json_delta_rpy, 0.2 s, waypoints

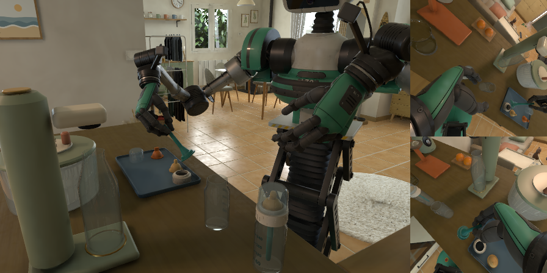R 479 -252 193, -24 58 -78, 94 -7 -34, 1, tips 16 37 124, 24 54 125, 6 53 125, -10 42 56, -22 42 51. L 517 94 274, -15 -85 -50, -79 -20 58, 55, tips 15 -11 124, 24 -82 125, 6 -82 125, -10 -40 66, -21 -39 60. Base. Camera 1021 283 429, -76 -57 -32, -60 80 -1

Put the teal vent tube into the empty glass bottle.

{"right": {"position": {"x": 1.7, "y": 48.8, "z": 10.5}, "rotation": {"roll": 11.7, "pitch": 8.6, "yaw": -6.7}, "grip": 0.00, "thumb": {"thumb_x": -0.3, "thumb_y": 7.2, "thumb_z": -2.4}, "index": {"index_x": -1.4, "index_y": -4.8, "index_z": -2.1}, "middle": {"middle_x": -0.3, "middle_y": -4.4, "middle_z": -2.0}, "ring": {"ring_x": -0.5, "ring_y": -0.5, "ring_z": 0.5}, "little": {"little_x": 0.7, "little_y": -0.9, "little_z": 0.7}}, "left": {"position": {"x": -17.8, "y": 9.0, "z": -15.8}, "rotation": {"roll": -12.6, "pitch": 6.8, "yaw": 5.8}, "thumb": {"thumb_x": 0.1, "thumb_y": 0.1, "thumb_z": 0.0}, "index": {"index_x": -0.1, "index_y": 0.6, "index_z": 0.0}, "middle": {"middle_x": 0.0, "middle_y": -0.1, "middle_z": 0.0}, "ring": {"ring_x": 0.0, "ring_y": 0.0, "ring_z": 0.6}, "little": {"little_x": 0.6, "little_y": -0.1, "little_z": 0.1}}, "base": {"forward": 0.1, "left": 0.0, "turn_left": 0.0}}
